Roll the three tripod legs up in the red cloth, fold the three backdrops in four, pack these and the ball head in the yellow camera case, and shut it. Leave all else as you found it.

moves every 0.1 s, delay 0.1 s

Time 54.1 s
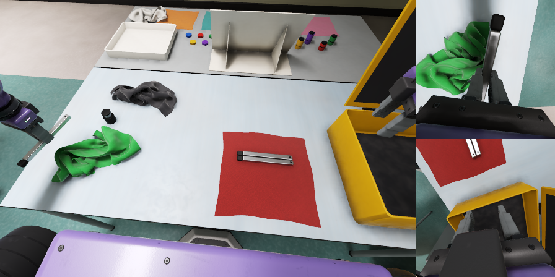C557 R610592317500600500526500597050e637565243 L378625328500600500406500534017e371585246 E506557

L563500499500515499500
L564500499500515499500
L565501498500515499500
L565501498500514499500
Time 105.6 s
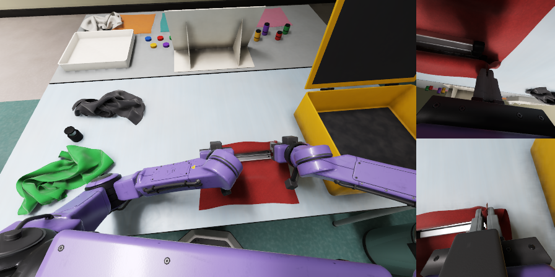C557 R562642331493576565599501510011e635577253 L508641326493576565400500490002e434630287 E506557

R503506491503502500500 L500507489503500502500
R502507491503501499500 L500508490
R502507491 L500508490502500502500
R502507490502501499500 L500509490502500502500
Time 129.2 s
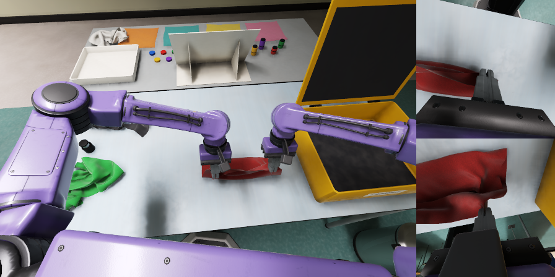C557 R560652315503596471600499506002e619571280 L510654310503596471400500491002e430574314 E506557

R500500505
hold
hold
hold
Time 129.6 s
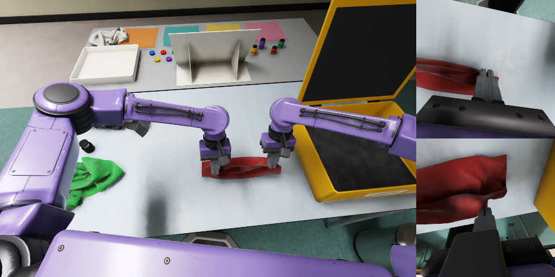C557 R560652318503595469600499506002e617571282 L510654312503595469400500491002e430574315 E506557

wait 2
R500500503499500500500 L499500503499500500500
R501500506498500499500 L498500507497500499500
R501501512496500499500 L496501512496500499500
R501502516495500499500 L495502515495500499500
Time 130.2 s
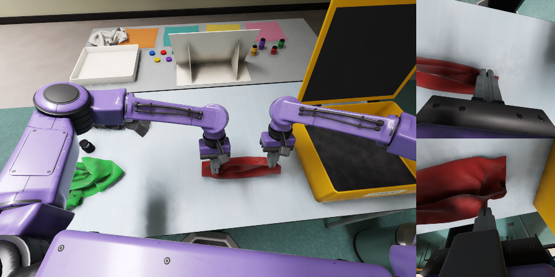C557 R560652319503595468600498506002e616571283 L510654314504595468400501491002e430575315 E506557

R501503519495500499500 L495503517494500500500
R501504519495500499500 L496503517494500500500e503509500
R501504518495500499500 L496504517494500499500e503510500
R500505517494500500500 L497505516495500499500e504511500
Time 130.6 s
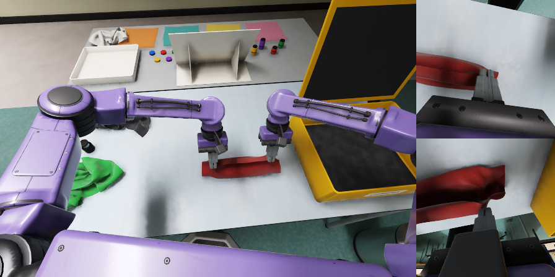C557 R561653324504593463600498506002e611571287 L508655318504593462400501491002e431576314 E506557

R500506517495500499500 L497506516495500499500
R499507517496500499500 L497506516496500500500
R500508517497500499500 L497508515496500500500
R500509516497500499500e483511509 L498509515497500500500
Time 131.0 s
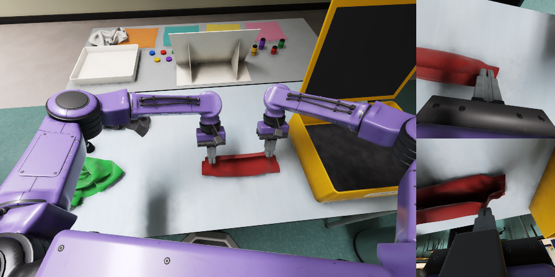C557 R560655330505590457600498506002e605573292 L508656324505590456400501491002e432580314 E506557

R500511515497500499500e482514509 L498511515497500500500e510511500
R499512515497500499500 L498512515497500500500
R499515514497500499500 L498514514497500500500
R500514514497500499500 L498514513497500500500
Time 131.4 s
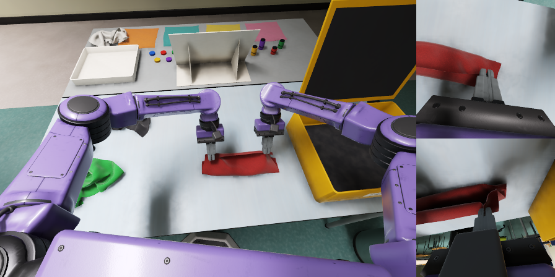C557 R560659335505588453600497506002e599578295 L507660329506588453400502491002e436583315 E506557

R500513512 L498513511497500501500
R500511509498500500500 L499510508
L499507505
L499503502500500500500
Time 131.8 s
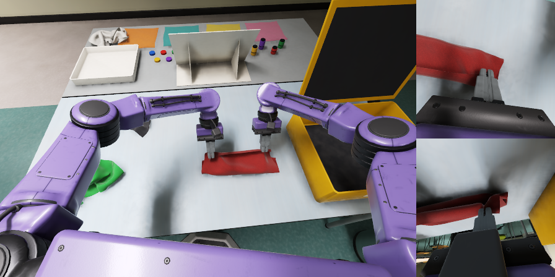C557 R560663339505587450600498506002e593582298 L507664332506586450400501491002e440586314 E506557

hold
L499500500
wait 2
R501502502 L499501502
R500503504 L499503503
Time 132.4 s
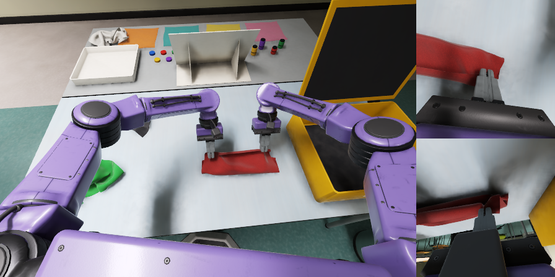C557 R559664339505586450600498506002e591582298 L507665333506586450400502491002e440587314 E506557

R500506506500499499500 L499505505500500501500
R499508508 L499507507
R499509508 L499508508
R499510508 L499509507
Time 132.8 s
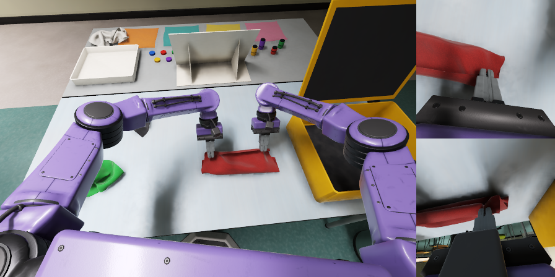C557 R559665341505586450600497506002e589584299 L507666334506586450400501491002e442588314 E506557

R500510507 L499510506501500501500
R500511506 L499510506
R500511505 L499510506
R500512504 L499510505
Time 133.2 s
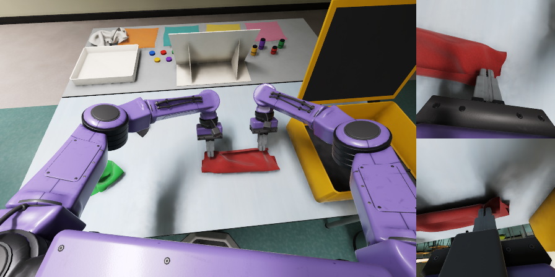C557 R559668343506586450600497506002e584587300 L507669336505587450400501491002e444589314 E506557

R500512503 L499511504
R500512503 L499512503
R500511502 L499510502
R500508502 L499508502
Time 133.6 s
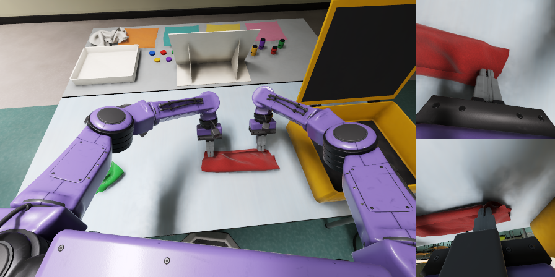C557 R559672344506586450600497506002e581590300 L506672338505587450400501491002e447591313 E506557

R500505501 L499505501
hold
hold
hold
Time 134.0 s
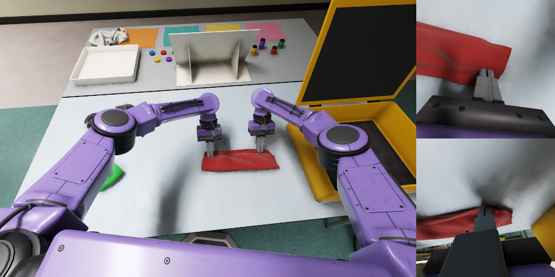C557 R559674345506586450600497506002e579591300 L506674339505587450400501491002e448593313 E506557

hold
hold
R501500500500500500510 L499501500500500501510
R501500500500500500507 L499501500500500501506
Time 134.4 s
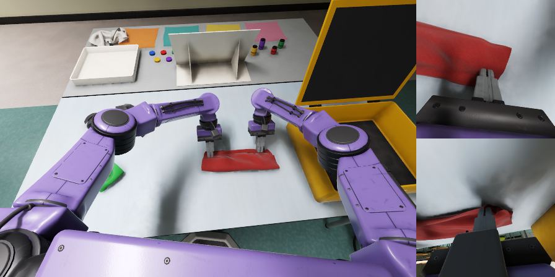C557 R559674345506586450600497506002e579591300 L506674339505587451400501491002e448593313 E506557

hold
R499500500500500500497
hold
R500500500500500499506
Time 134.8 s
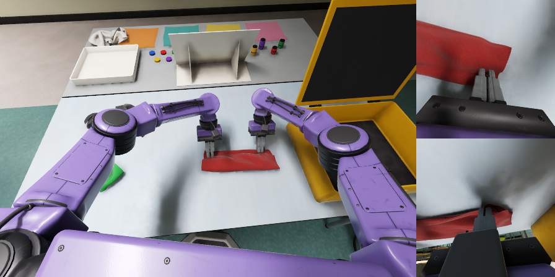C557 R559674345506586450600497506002e579591300 L506674339505587451400500491006e448593313 E506557

hold
hold
R500500500501500500507 L500500499500500500508
hold
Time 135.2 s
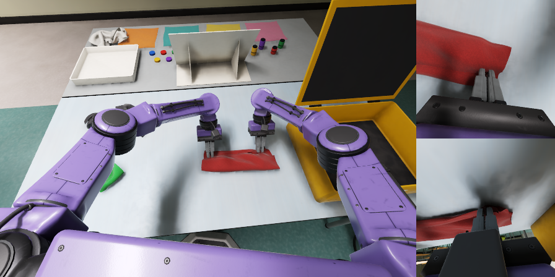C557 R559675345506586450600496506006e579591300 L506675339505587451400500491006e448593313 E506557

hold
hold
hold
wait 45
R500500500500500500507 L500500500500500500506
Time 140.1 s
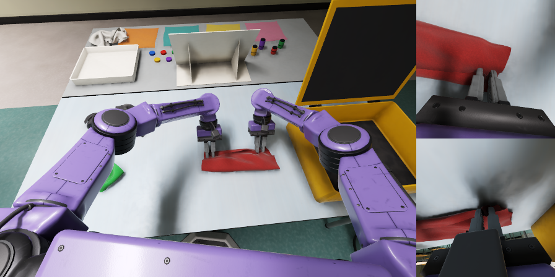C557 R559675345506587451600497506013e579591300 L506675338505587451400500491014e448593313 E506557

hold
hold
hold
hold
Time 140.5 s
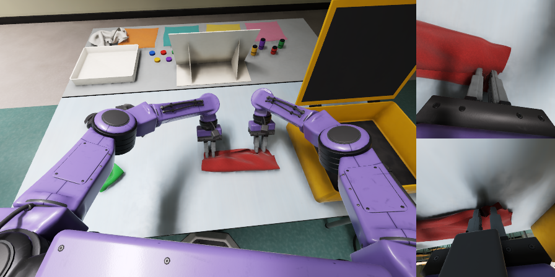C557 R559675345506587451600497506020e579591300 L506675338505587451400500491020e448593313 E506557

hold
R500500500500500500507 L500500500500500500507
hold
hold
